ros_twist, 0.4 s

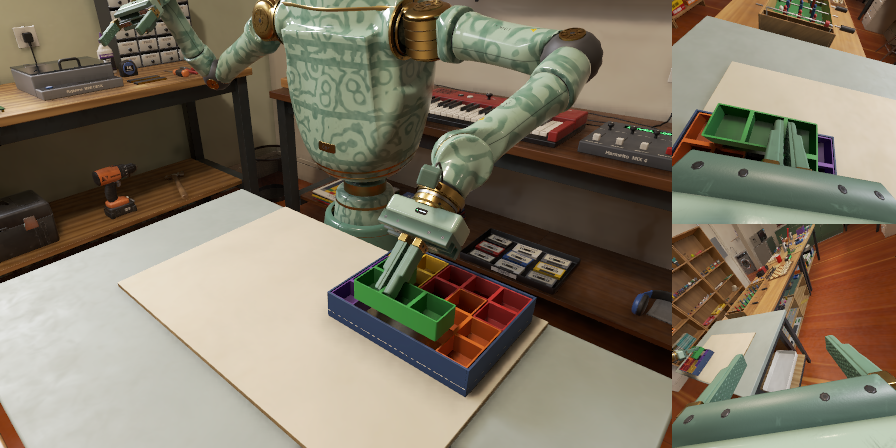R 435 -410 1135, 79 45 -42, 39 -89 -23, 110. L 575 510 895, 78 -1 -63, -2 -100 -1, 4. Camera 1000 815 1275, -64 -60 -48, -67 74 -3

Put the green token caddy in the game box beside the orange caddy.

right_twist: {linear: {x: 0.000, y: 0.000, z: 0.000}, angular: {x: 0.00, y: 0.00, z: 0.00}}
right_gripper: {position: 0.110}
left_twist: {linear: {x: 0.000, y: 0.000, z: -0.008}, angular: {x: 0.00, y: 0.00, z: 0.00}}
left_gripper: {position: 0.000}
